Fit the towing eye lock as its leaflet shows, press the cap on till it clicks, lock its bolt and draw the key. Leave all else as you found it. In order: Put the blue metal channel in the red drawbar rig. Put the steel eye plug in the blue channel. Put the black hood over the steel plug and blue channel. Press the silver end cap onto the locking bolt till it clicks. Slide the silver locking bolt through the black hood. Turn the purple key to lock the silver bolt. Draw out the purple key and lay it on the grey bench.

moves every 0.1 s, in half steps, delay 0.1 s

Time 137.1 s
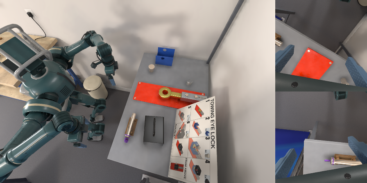C558 R420678294500600500493500600110e359638253 L452671382500600501493499600110e417641442

hold
R500496500 L500496500
R500488500e500488500 L500488500e500488500
R500476500e500474500 L500476500e500474500
R500464500e500464500 L500464500e500464500
R500454500e500458502 L500454500e498458498
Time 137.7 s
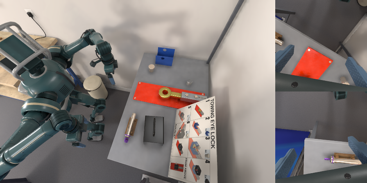C558 R420674294500600500493500600110e359635253 L452667382500600501493499600110e417639442

R500452500e500456502 L500450500e499456496
R500458500e500458500 L500456500e500458498
R500458500e500458500 L500458500e500458500
R500458500e500458500 L500458500e500458500
R500458500e500458500 L500458500e500458500
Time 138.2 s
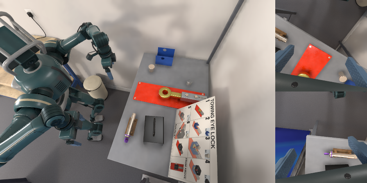C558 R420660294500600500493500600110e359621254 L452654382500600500493500600110e416625442

R500458500e500458500 L500458500e500458500
R500458500e500458500 L500460500e500458500
R500458500e500458500 L500460500e500458500
R500460500e500460500 L500460500e500460500
R500462500e500460500 L500460500e500460500
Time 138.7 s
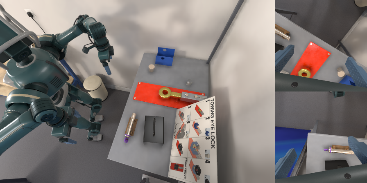C558 R420649294500600500493500600110e359610254 L452642382500600501493499600110e416613442

R500460500e500460500 L500460500e500460500
R500460500e500460500 L500460500e500460500
R500462500e500462500 L500462500e500462500
R500464500e500464498 L500464500e500464500
R500468500e500466498 L500468500e502464502
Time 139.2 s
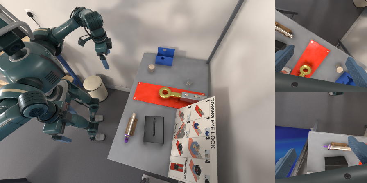C558 R420639294500600500493500600110e359601254 L452633382500600501493499600110e416605442

R500478500e501470496 L500478500e503470505
R500490500 L500490500
hold
hold
hold
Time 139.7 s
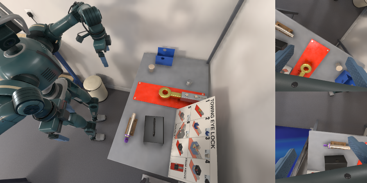C558 R420636294500600500493500600110e359595253 L452629382500600501493499600110e417599442

hold
hold
B505500495
B515501485
B527503473
B538503462
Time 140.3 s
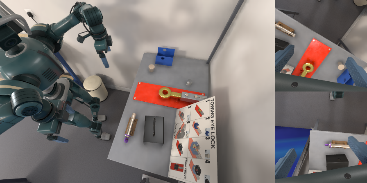C558 R421635292500600500496500600110e359595253 L456628379501600501496500600110e420599441

B548503452
B556503444
B561503439
B564503436
B564503435
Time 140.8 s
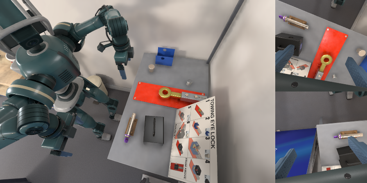C558 R431635279500600500516500599110e362595253 L483629357500600500516499599110e457599427

B562503437
B557503442
B550503449
B541503458
B531502469
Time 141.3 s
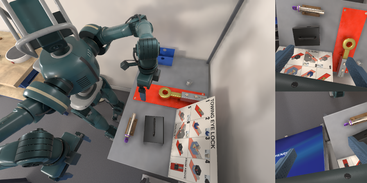C558 R439636263500600500537500593110e365595253 L506629328500600501537499593110e497599400

B520501480
hold
hold
hold
hold
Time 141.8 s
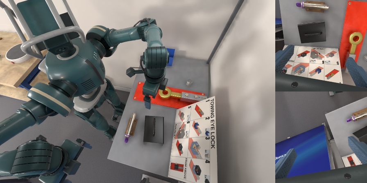C558 R439635259500600500541500591110e366595252 L509628321500600500542499591110e507599391

hold
hold
hold
hold
L502500500
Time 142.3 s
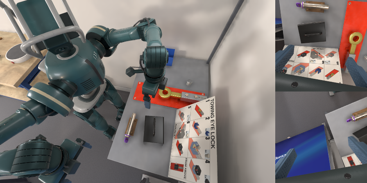C558 R439635259500600500541500591110e366595252 L509629321500600500542499591110e507599391

L508500503500496500500
L518500513498488500500
L530500524498480500500
L541502532498472500500
L554504542496462501500
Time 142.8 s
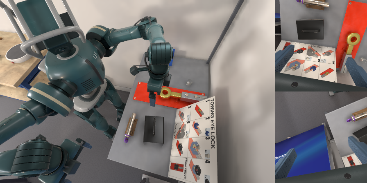C558 R439635259500600500541500591110e366595252 L514629324501600499531500595110e509599394

L562506553496454501500
L570508565496448501500
L576510576496442501500
L580514589496436501500
L580518601496430501500
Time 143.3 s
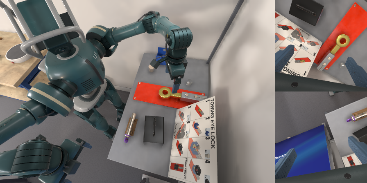C558 R439635259500600500541500591110e366595252 L535631344501600495477505597110e515603414

L578522613496424501500e511528591
L574526622497420504500
L569532632497418506500
L561538640497414504500
L549540649497412504500
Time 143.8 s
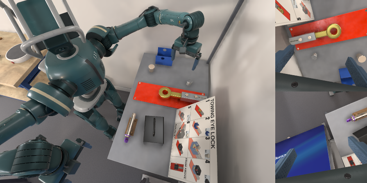C558 R439635259500600500541500591110e366595252 L553638374503600493421506561110e516609435

L537542651499412506500
L524546652499414506500
L512546650499414506500
L501546648501416506500
L491546643501418506500
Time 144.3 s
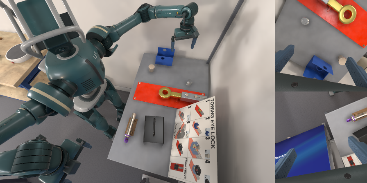C558 R439635259500600500541500591110e366595252 L560650415504600494402502483110e506618463

L481544633501422504500
L475542623503428505500
L468540612503434505500
L464536601501438504500
L462532589501444504500
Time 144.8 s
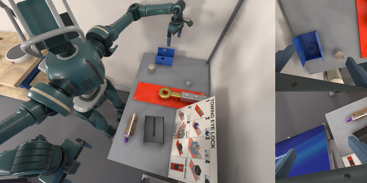C558 R439635259500600500541500591110e366595252 L554662449503600497435500424110e489626482

L464526577503452505500
L469522564504460503500
L473518550502468502500
L478514535502476502500
L486508522502486502500
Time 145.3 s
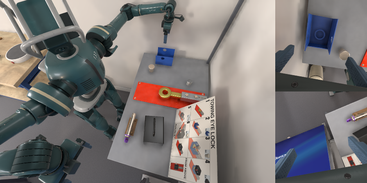C558 R439635259500600500541500591110e366595252 L545669467500600500470500405110e476629490

L494504511500494500500
L497502504500498500500
hold
hold
hold
R500500500500502500500
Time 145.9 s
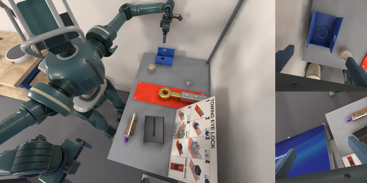C558 R439635259500600500541500591110e366595252 L544669470500600500474500403110e473629491

R500502498500504498500
R499506494500510498500
R497510491500516498500
R498512489503522496500
R500514488503528494500
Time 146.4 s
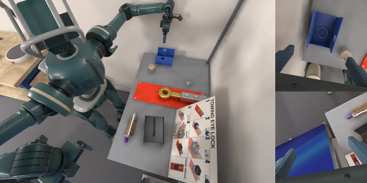C558 R439637257501600500550499587110e365597252 L544669469500600500474500403110e473629491

R500518486503532494500
R500522486505536493500
R503526484507542493500
R505530485507546493500
R508532487507548493500
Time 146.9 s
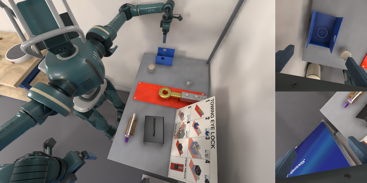C558 R440643253508600504576491564110e362605250 L544669469500600500474500403110e473629491

R512536490509550493500
R516538493511552494500e500550488
R521540496513554494500e507558485
R528542501515556495500e511554486
R535542506515556495500e517554485
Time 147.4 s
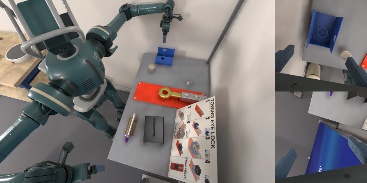C558 R444653251517598508596481519110e362618246 L544669469500600500474500403110e473629491

R542542513515554495500e523556486
R548540518517554495500e529554485
R552538525517554497500e537550484 Le502504500
R557534532517554497500e543544487
R564528542517552497500e553540487
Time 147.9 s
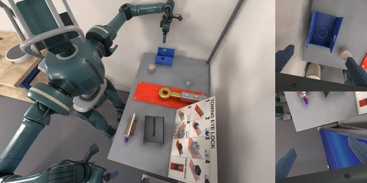C558 R456664256526596512592479467110e369632243 L544669469500600500474500403110e473629491

R565526546519550497500e557532490
R566520550517548497500e560528492
R565516556515546496500e562518493
R563512560515542496500e568512496
R562506562515540496500e569508498
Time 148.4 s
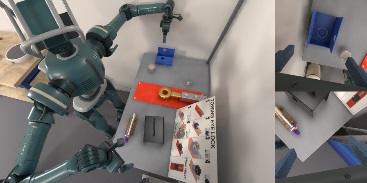C558 R474669270535593513567485427110e385641240 L543670469500600500474500403110e473630491

R560502563513540496500e571500500
R554500564511538496500e569490502 L500500500
R548498563509536495500e570486506
R544496562507532493500e566480507
R540496560507530493500e561476509
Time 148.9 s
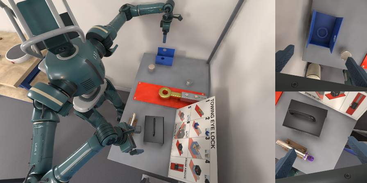C558 R489670287542590509537492407110e405640240 L544669470500600500474500403110e473630491

R535496555507530493500e559474512
R532496550507528493500e551470511
R526496547506524491500e548470514
R523494543504522490500e546468516
R518496538503520492500e538468515
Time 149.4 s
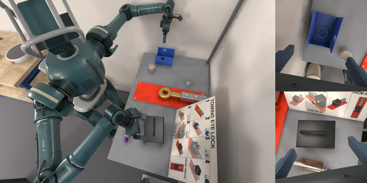C558 R498668302550586502510496401110e423631244 L544669469500600500474500403110e473630491

R515498531505518493500e530468513
R514498527503516492500e530472515
R510496522503514492500e524474514
R509498520503512494500e520478512
R508500514501510496500e517480509
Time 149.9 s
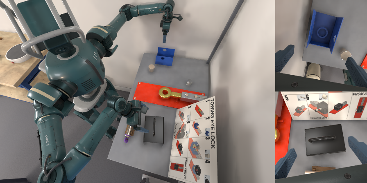C558 R501668309555583497496499400110e429624247 L544670470500600500474500403110e473630491

R504500511501506496500e513486508
R503498507501504496500e507492505
R501500504e504494503
R502500502
hold
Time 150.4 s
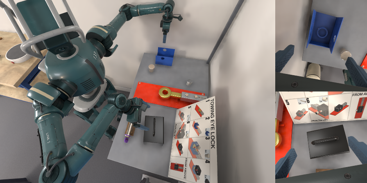C558 R502668311557582495491500400110e432621249 L544669469500600500474500403110e473630491

hold
hold
R499544496500502500460 L500532498500500500460
R497586493500502500460 L501564496500500500460
R497604493500500500460 L501576496500500500461
R497594493500500500460e498548500 L499574496e496502501
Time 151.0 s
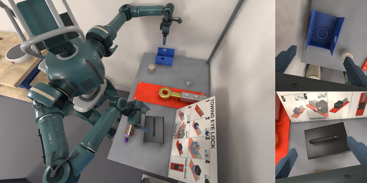C558 R502677310557582494491500400102e433626249 L544676469500600500474500403096e473630491

R497560495500500500460e498528500 L499574496
R498520500500500500462e500506500 L501570496
L500544498
hold
hold
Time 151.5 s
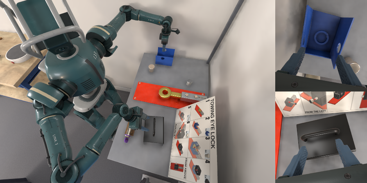C558 R502690310557582495491500400057e433633249 L544694468500600500474500403066e473630491

hold
hold
hold
L509524497
L517546495
